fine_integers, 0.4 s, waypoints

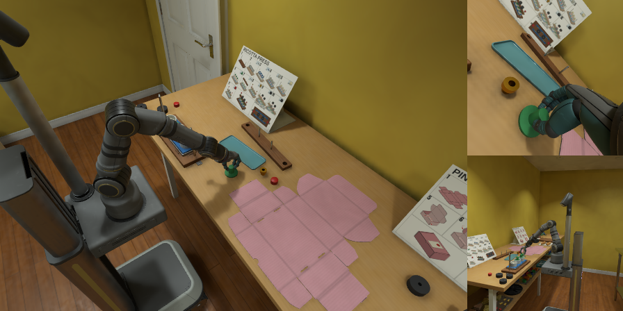R 489 -82 917, 0 0 -100, 100 0 0, 18, tips 13 25 104, 20 55 105, 5 56 105. Base. Camera 42 -739 1780, 41 58 -71, 82 -58 0
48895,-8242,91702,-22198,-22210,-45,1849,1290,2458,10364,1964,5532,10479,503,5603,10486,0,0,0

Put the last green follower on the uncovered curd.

48998,-7963,92586,-22201,-22270,-11,349,1358,3558,10097,1952,4869,10325,550,5019,10310,-39,-2,0
